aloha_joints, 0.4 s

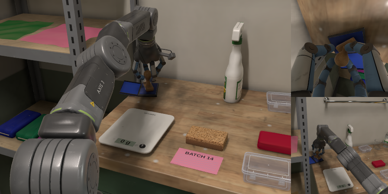R joints 25 72 -37 25 -140 -70 51, 671 -402 68, 29 -14 -95, 4 99 -13, 37, tips 0 -26 146, 27 0 146, 0 28 146, -25 0 146. Camera -439 3 566, 84 -29 -45, -35 -94 -4
[0.429, 1.255, -0.653, 0.428, -2.444, -1.218, 0.895, 0.25, 0.000, -0.026, 0.146, 0.027, 0.000, 0.146, 0.000, 0.028, 0.146, -0.025, 0.000, 0.146]

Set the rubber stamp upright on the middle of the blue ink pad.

[0.398, 1.183, -0.660, 0.520, -2.446, -1.215, 0.868, 0.46, 0.000, -0.043, 0.146, 0.044, 0.000, 0.146, 0.000, 0.045, 0.146, -0.043, 0.000, 0.146]
